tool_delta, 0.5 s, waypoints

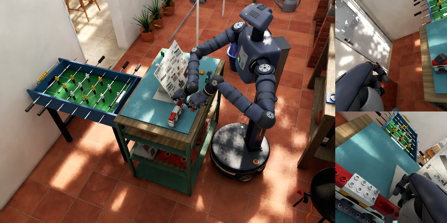R -15 1452 1327, 5 99 11, -89 -1 45, 25, tips 16 19 106, 17 75 107, 6 43 72, -10 42 61, -22 40 56. L 84 1208 1061, 0 100 0, 99 0 14, 35, tips 15 -12 111, 15 -81 112, 6 -43 74, -10 -40 66, -21 -39 59. Base. Camera 2437, -5 76 65, 100 7 0

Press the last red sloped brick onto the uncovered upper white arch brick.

R499472498501514500500t500500500i500500500m500501502r500498505l501499502 L500500500500500500501t500500500i500500500m500500499r500500499l500500500 B500500500
